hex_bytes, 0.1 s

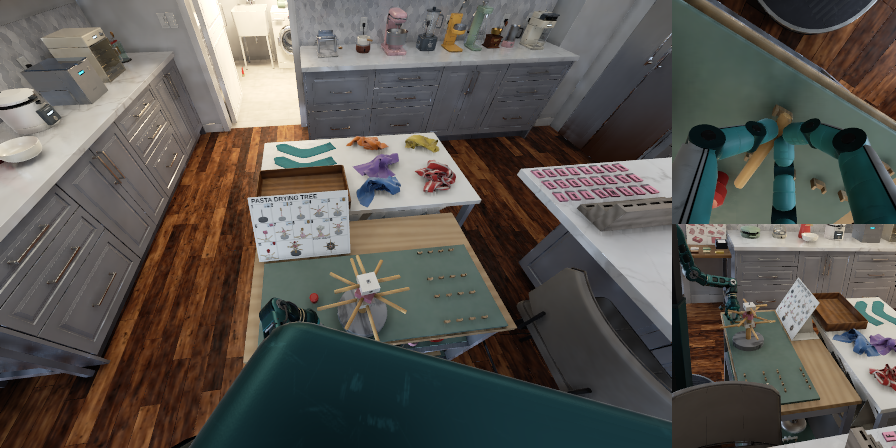R -101 919 264, 1 100 2, -99 1 -12, 3, tips 0 -15 150, 7 4 148, -6 3 148. Base. Head -75 50. Camera 974, 0 77 64, 100 0 0

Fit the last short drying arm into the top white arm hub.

7E47EF743874716791FFF800800800800800800800800800800800800800800
